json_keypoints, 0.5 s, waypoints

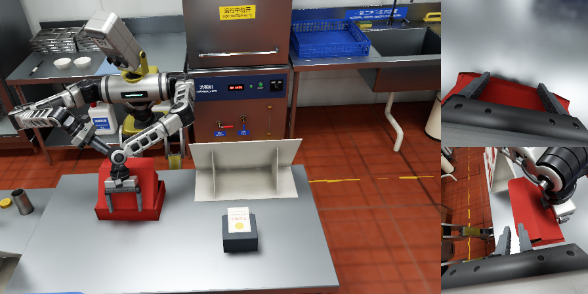R 410 -77 1022, 9 69 -72, 100 -9 4, 16. L 589 0 877, 37 2 -93, -4 -100 -4, 100. Base. Camera 1526 370 1867, -79 0 -61, 3 100 -5
{"right": {"points": [399.0, -159.8, 1108.7, 392.1, -75.6, 1021.6, 427.9, -78.8, 1023.1]}, "left": {"points": [544.8, -1.9, 988.2, 586.4, -59.5, 874.4, 591.5, 60.2, 878.9]}, "base": [0.0, 0.0, 0.000]}

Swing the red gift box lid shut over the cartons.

{"right": {"points": [417.9, -115.3, 1107.6, 428.0, -46.7, 1008.1, 462.7, -47.6, 1017.5]}, "left": {"points": [543.4, 2.3, 971.3, 582.2, -58.9, 858.3, 585.0, 61.4, 858.1]}, "base": [0.0, 0.1, 0.000]}
